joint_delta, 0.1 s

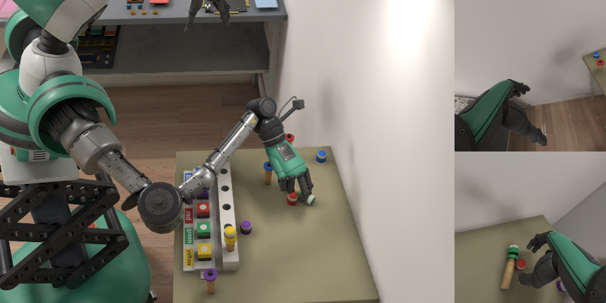R joints 59 64 -30 103 32 -111 93, 547 -471 55, 8 -2 -100, 17 -99 4, 55, tips 15 12 125, 24 82 125, 6 82 126, -10 40 66, -22 39 60. L joints 135 21 -79 96 83 -98 73, 513 -16 287, 0 0 -100, -100 0 0, 96, tips 15 12 123, 21 -106 124, 4 -106 125, -13 -107 122, -28 -104 102. Torso joints 131. Base. Camera 27 -1178 960, 32 67 -67, 91 -42 1

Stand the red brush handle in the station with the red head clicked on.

R496504492501502510509501t500500500i500500500m500500500r500501500l500500500 L500500500500500500500500 B500500500
